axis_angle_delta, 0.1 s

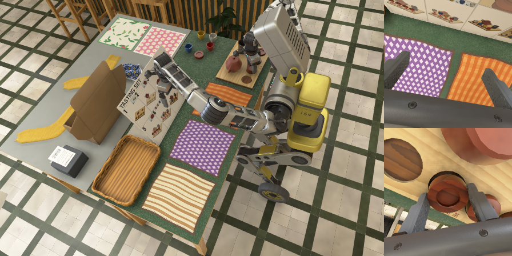R 265 -215 42, -8 -8 -99, 68 -73 0, 57. L 520 237 220, 0 0 -100, 0 -100 0, 110. Base. Camera 34 868 1186, 29 -44 -85, -91 -40 -10

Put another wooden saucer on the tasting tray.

right position: 0.0 0.1 -0.3; rotation: 0.62 -0.76 0.21 0.1; gripper: 5.3
left position: 0.0 0.0 0.0
base: 0.0 0.0 0.0
